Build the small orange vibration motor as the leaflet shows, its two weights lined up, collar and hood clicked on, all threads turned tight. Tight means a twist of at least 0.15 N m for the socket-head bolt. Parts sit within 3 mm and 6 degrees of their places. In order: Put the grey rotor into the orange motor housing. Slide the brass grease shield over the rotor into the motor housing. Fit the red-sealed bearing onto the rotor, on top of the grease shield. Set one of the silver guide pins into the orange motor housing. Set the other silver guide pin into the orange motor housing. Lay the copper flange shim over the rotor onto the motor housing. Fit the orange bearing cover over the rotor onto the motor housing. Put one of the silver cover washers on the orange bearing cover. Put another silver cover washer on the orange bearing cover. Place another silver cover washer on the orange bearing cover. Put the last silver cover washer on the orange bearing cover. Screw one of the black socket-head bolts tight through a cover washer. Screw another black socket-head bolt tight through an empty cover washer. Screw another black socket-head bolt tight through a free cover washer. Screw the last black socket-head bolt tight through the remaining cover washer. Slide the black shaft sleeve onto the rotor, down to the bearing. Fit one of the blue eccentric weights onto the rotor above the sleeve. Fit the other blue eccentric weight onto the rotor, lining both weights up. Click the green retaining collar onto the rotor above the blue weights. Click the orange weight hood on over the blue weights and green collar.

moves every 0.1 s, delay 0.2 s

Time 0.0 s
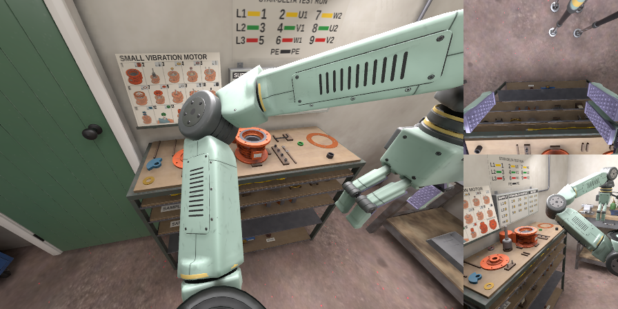C537 R565558290500600500402500483120e490533323 E491537

hold
B501498500
B503494500
B507489500
B511483500
B514478500
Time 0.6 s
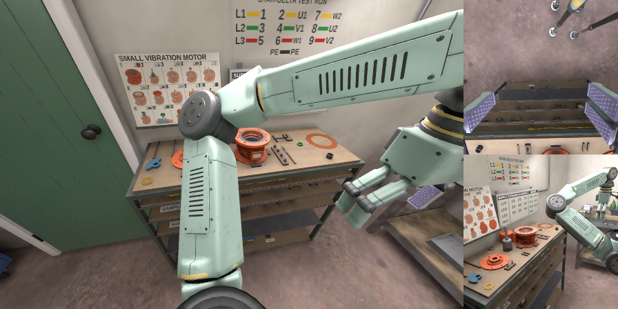C537 R565558290500600500402500483120e490533323 E491537

B517473499
B520468499
B522465500
B523463500
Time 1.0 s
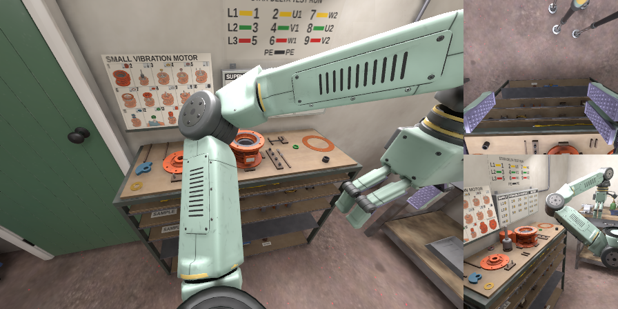C537 R565558290500600500402500483120e490533323 E491537

B524460499
B525459499
B526458500
B526458500
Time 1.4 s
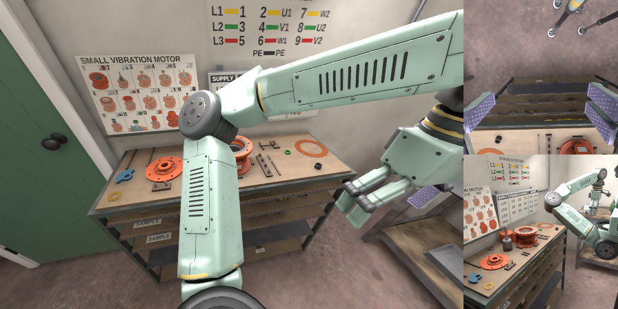C537 R565558290500600500402500483120e489533323 E491537

B525460499
B524462499
B523463500
B520467500
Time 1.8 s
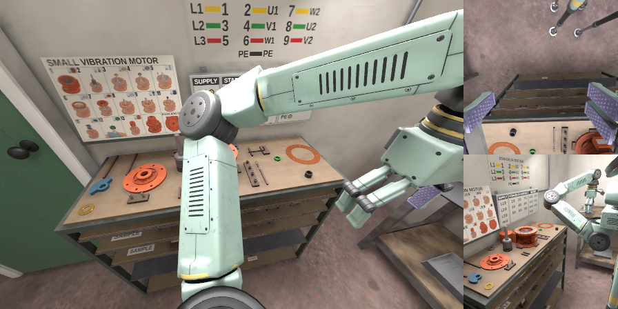C537 R565558290500600500402500483120e490533323 E491537

B518470500
B516475499
B513480499
B509485500
